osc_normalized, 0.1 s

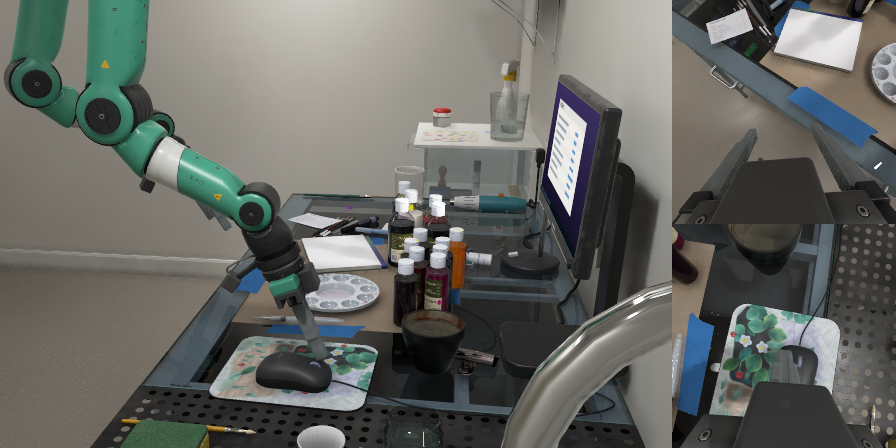R 180 -334 43, 29 -21 -93, -60 -80 0, 0. L 238 199 100, 48 0 -88, 0 -100 0, 80. Base. Camera -295 -1157 557, 50 81 -31, 85 -53 -1

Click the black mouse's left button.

[0.000, 0.000, 0.032, 0.000, 0.000, 0.000, 0.99, 0.000, 0.000, 0.000, 0.000, 0.000, 0.000, -1.00, 0.000, 0.000, 0.000]
